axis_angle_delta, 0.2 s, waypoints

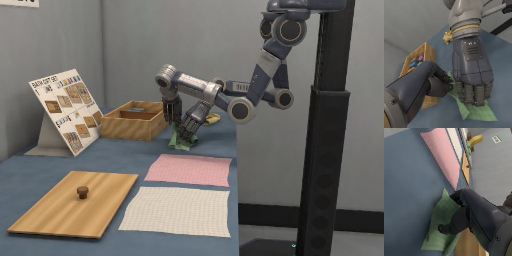R 413 23 32, 45 -2 -89, 15 99 5, 66, tips 15 6 124, 21 87 125, 4 87 125, -13 87 122, -27 90 109. L 464 15 84, -5 -5 -100, -1 100 -5, 0, tips 15 -40 124, 22 -51 126, 4 -52 125, -12 -47 122, -28 -49 109. Base. Camera 262 1563 475, 9 -96 -26, -100 -10 2

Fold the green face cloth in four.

right position: -0.1 -0.1 0.1; gripper: 6.6; thumb: 0.0 0.0 0.0; index: 0.0 0.0 0.0; middle: 0.0 0.0 0.0; ring: 0.0 0.0 0.0; little: 0.0 0.0 0.0
left position: 0.0 0.0 0.0; thumb: 0.5 -3.5 -1.9; index: -0.3 2.2 -1.1; middle: 0.1 1.0 -0.5; ring: 0.0 0.0 0.0; little: 0.0 0.0 0.0
base: 0.0 0.0 0.0
